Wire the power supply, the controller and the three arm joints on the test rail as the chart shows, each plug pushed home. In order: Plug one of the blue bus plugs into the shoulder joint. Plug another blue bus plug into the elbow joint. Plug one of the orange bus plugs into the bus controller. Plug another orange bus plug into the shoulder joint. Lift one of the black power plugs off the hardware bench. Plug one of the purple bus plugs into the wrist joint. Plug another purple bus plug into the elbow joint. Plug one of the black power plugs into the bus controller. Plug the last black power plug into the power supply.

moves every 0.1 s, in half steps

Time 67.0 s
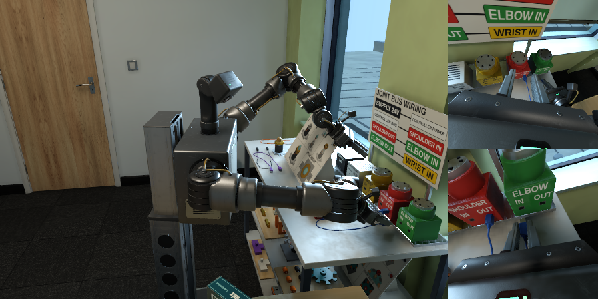C523 R646691522584553509510500401016e574628456 L633635560577558474468500405033e568574633

R508502499 L489456515500512500500
L494478507500506500500
hold
hold
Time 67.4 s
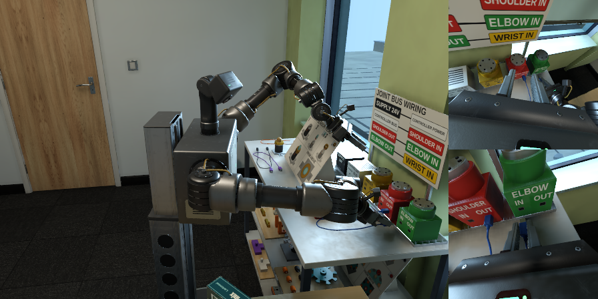C523 R647691522584553509511500401016e574628456 L632631561576558471464500407033e564573639

hold
L501500502
R509500501
R523500503500498500500e502492510
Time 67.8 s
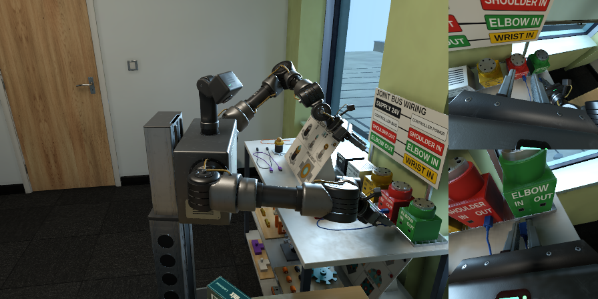C523 R647691522584553509511500401016e574628457 L632631561576558471464500407033e564573639

R532500504
R529498503
R520500502
R516500502
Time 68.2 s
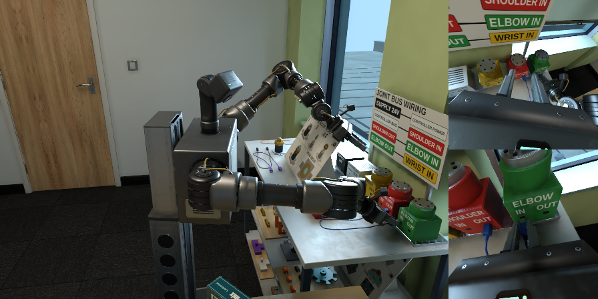C523 R654691522584553510511500401016e574628459 L632631561576558471464500407033e565573639

R513500501
R513500501
R511500500
hold
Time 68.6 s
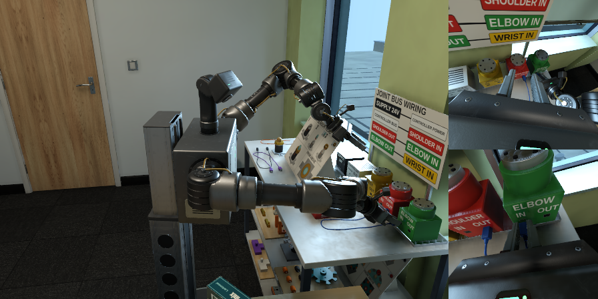C523 R655691523584554510512500401016e574628460 L632631561576558471464500407033e565573639

hold
R505500502 L501500502
R503500501
hold
R508500503
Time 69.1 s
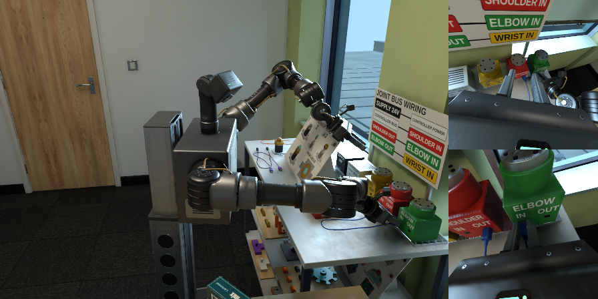C523 R656691523584553509511500401016e574628461 L632631561576558471464500407033e565573639

R514500503
R519500503
R521500504
R523500503
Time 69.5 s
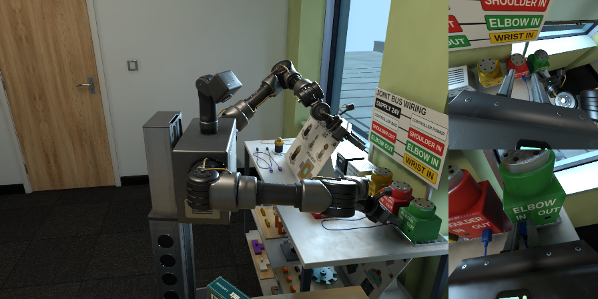C523 R657691523584554509512500401016e574628462 L631631561576558471464500407033e565573639

R517500504501500497500
R510500502
R505500502
R501500502
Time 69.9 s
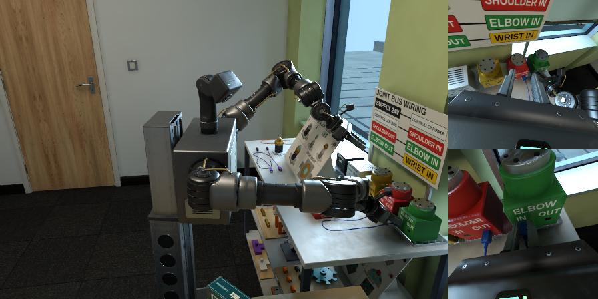C523 R657691523584554510512500401016e574628461 L632631561576558471464500407033e565573639

R498500501
R498500501 L499500498
hold
hold
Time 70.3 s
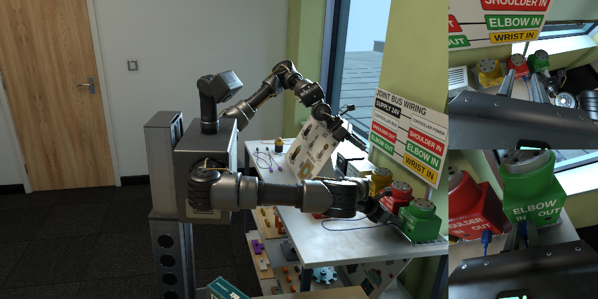C523 R657691523584553510511500401016e574628461 L632631561576558471464500407033e565573639

hold
R498500501500500500517 L489502509500506500500
R498498501 L475504517500512500500
R484486498 L462506527497518499500
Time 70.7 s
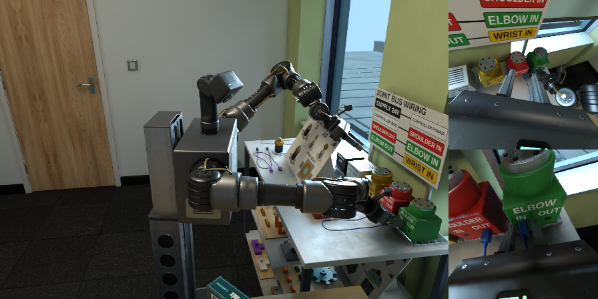C523 R657691523584553510511500401033e574628461 L629632563574558467459500409033e563574643

R468468496 L454504530497520499500
R451452486500498500500 L459504526499518498500
R441440475 L470504517500514500500
R443430457501496502500e485448439 L483504507500508500500
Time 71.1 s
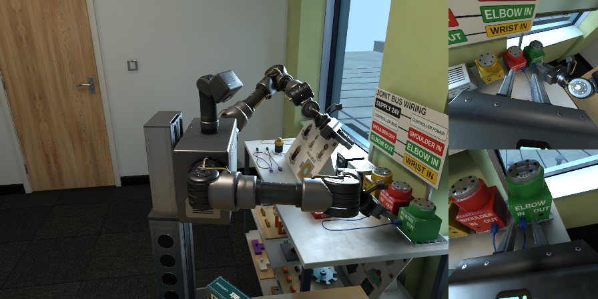C523 R646681520584553511513500401033e573623454 L621633568571557458449500414033e558580655

R447428447499492503500e476442428
R446426440499490503500e468438420
R446424440499490503500 L500498500
R445422438499492503500
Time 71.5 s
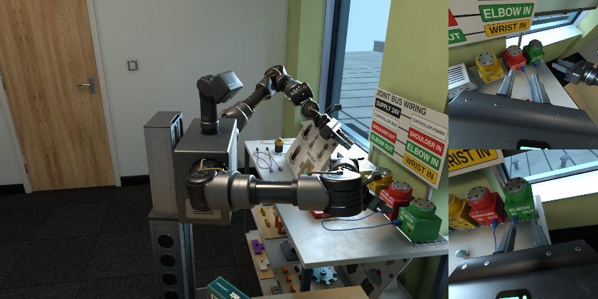C523 R636666508582554516520500402033e567611439 L621633568570557458449500414033e558580657

R445422438500492504500
R448424439500492504500
R447424438499490503500
R445426438499490503500
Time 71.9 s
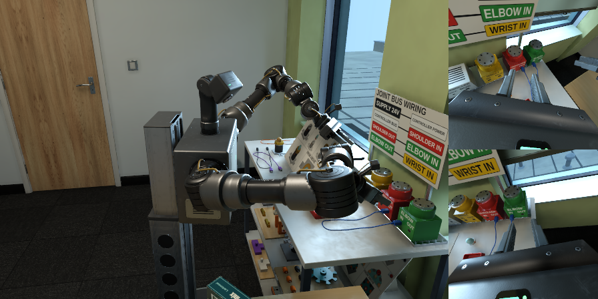C523 R625650496580556521526500403033e557601423 L621633568570557458449500414033e558580657

R445424438499490503500
R449426441499492503500e426458434
R453432446499492503500
R462446457499494503500
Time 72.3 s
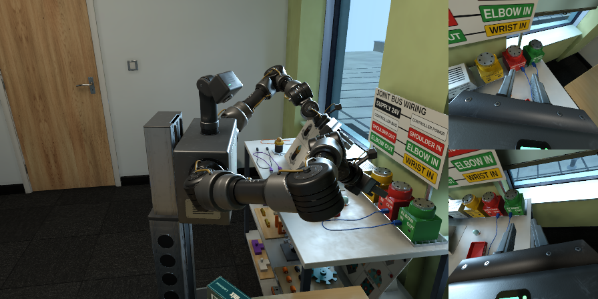C523 R615636484578557526531500405033e543593410 L621633568570557458449500414033e558580657

R474462470501496502500
R487482486
R496494495
hold
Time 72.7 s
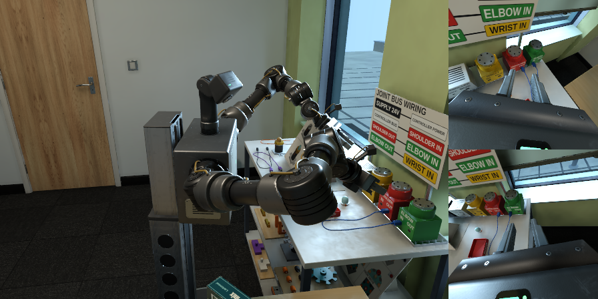C523 R612633481578557527533500405033e538592405 L621633568570557458449500414033e558580657

hold
hold
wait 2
L503500501
R500500500
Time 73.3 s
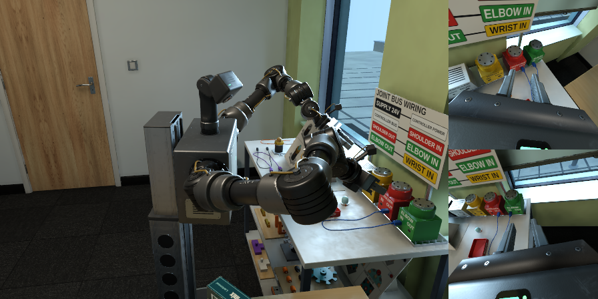C523 R612633481578557527533500405033e537592405 L621633568570557458449500414033e558580657

hold
hold
B500500499
B500500494
B500500486
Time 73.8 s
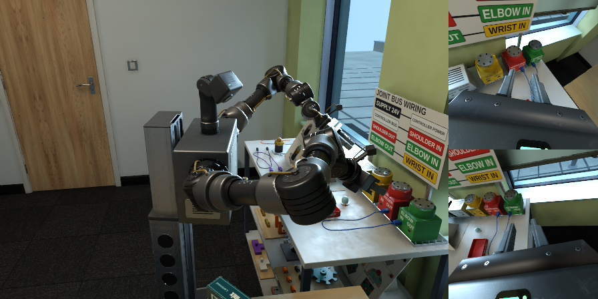C523 R612633481578557526532500405033e537592405 L622633568570557457448500415033e559581656

B500500477
R498500496 L500500496 B500500469
B500500463
B500500456
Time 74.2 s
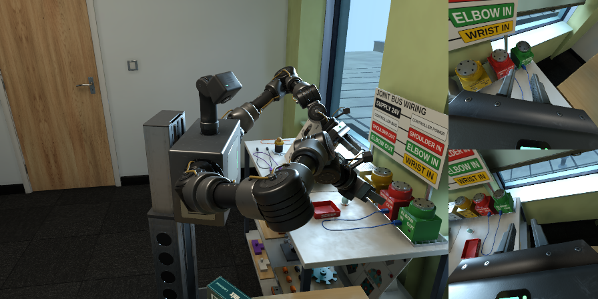C523 R605633466580557518522500402033e524592400 L624633551565557450439500420033e569581648

R499500498 B500500450
L499500498 B500500445
B500500439
B500500433
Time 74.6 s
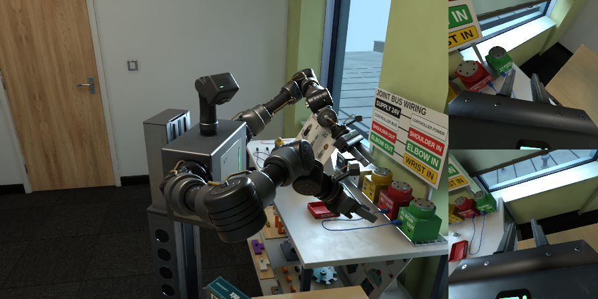C523 R590633443582557504504500400033e500592392 L624633524555557440426500432033e585581629

R497498499 L499498498 B500500429
R497498499 B500500425
L497498499 B500500423
B500500421
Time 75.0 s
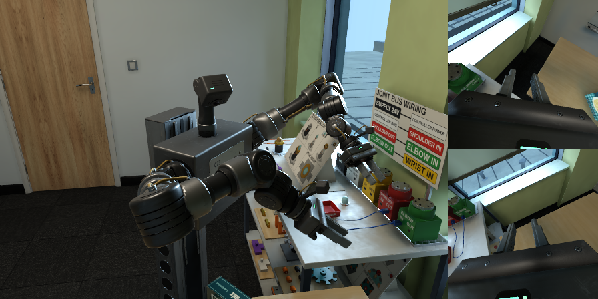C523 R568633421581557487484500401033e466592389 L617633493542557430414500448033e602580601

B500500418
B500500418
B500500418
B500500416
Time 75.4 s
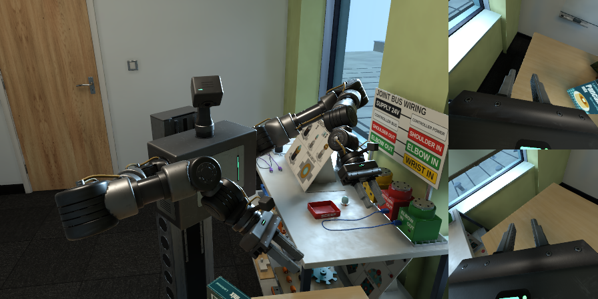C523 R531633398574557465457500410033e428592395 L598633454521557421403500475033e614580566

B500500419
B500500421
B500500422
B500500427
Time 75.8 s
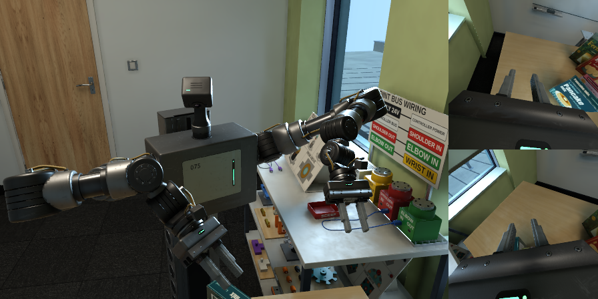C523 R495633388564557448437500422033e395592409 L574633426501557418400500498033e616580530

B500500430
B500500435
B500500439
B500500445
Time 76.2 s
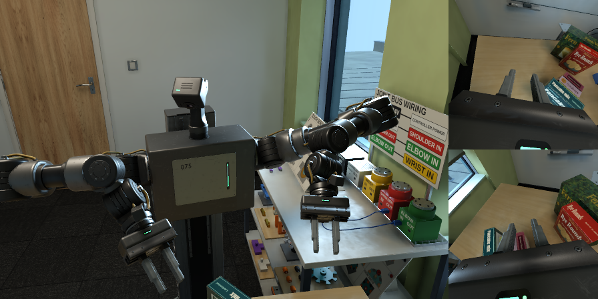C523 R465633386553557437423500436033e370592427 L549633407485557419402500518033e611580501

L503500501 B500500452
R503500501 B500500459
B500500465
B500500472
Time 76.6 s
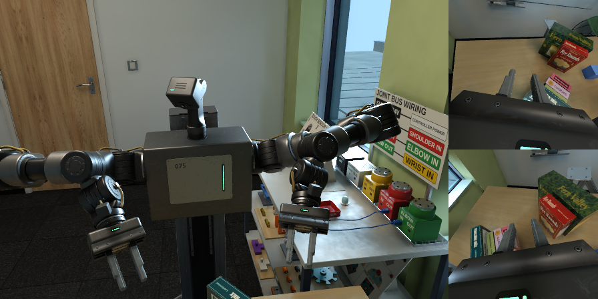C523 R446633387545557431416500446033e356592441 L533633399476557422404500530033e605581483

B500500479
R502500499 L501500502 B500500487
R504500500 L503500503
B497500499
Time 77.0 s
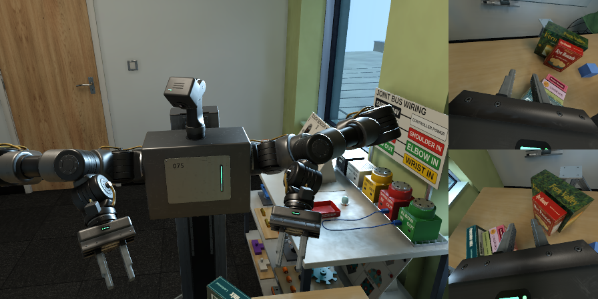C523 R442633388542557430414500449033e352592446 L529633397473557423405500533033e602581477

B491500500
B483500500
B476500501
B469500501
